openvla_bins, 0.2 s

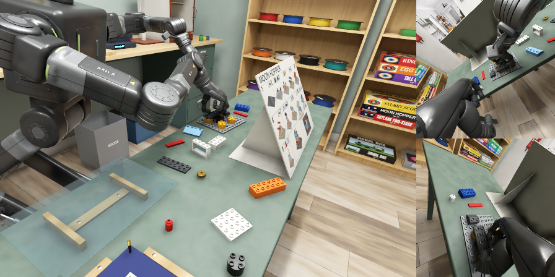R 25 -97 962, -8 86 50, 99 1 14, 16, tips 17 25 107, 17 67 107, 6 45 65, -10 42 58, -22 41 52. L -66 -267 1068, -8 87 48, -90 -28 35, 24, tips 16 -19 106, 16 -74 107, 6 -44 74, -10 -40 66, -22 -39 60. Base. Camera 1173, 8 -87 -49

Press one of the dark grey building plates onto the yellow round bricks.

127 131 130 128 128 128 2 127 128 127 128 128 128 128 128 128 128 129 127 128 128 128 128 128 128 128 128 128 65 128 128 128 128 128 128 128 128 128 128 128 128 128 128 128 128 128 128
